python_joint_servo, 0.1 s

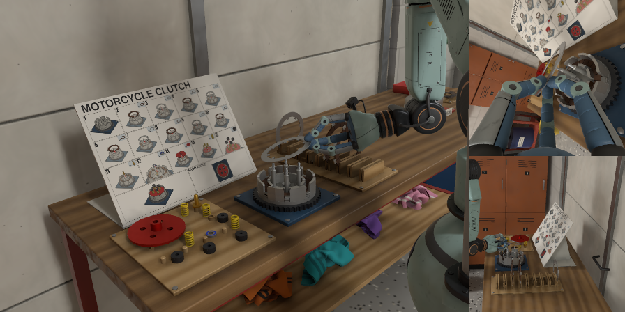R joints 41 41 138 95 81 -3, 390 -39 989, 70 68 -22, -16 -16 -97, 0, tips 0 -8 147, 6 4 146, -5 4 146. Torso joints 306. Base. Camera -214 694 1334, 72 -59 -37, -65 -75 -6
arm.servo_j([0.721, 0.710, 2.413, 1.660, 1.413, -0.054])
arm.gripper.move(0.000)
arm.move_thumb(0.000, -0.008, 0.147)
arm.move_index(0.006, 0.004, 0.146)
arm.move_middle(-0.005, 0.004, 0.146)
torso.move(0.306)
base.move(0.000, 0.000, 0.000)

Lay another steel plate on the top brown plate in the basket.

arm.servo_j([0.709, 0.742, 2.402, 1.673, 1.409, -0.063])
arm.gripper.move(0.008)
arm.move_thumb(0.000, 0.007, 0.138)
arm.move_index(-0.011, -0.006, 0.133)
arm.move_middle(0.013, -0.008, 0.133)
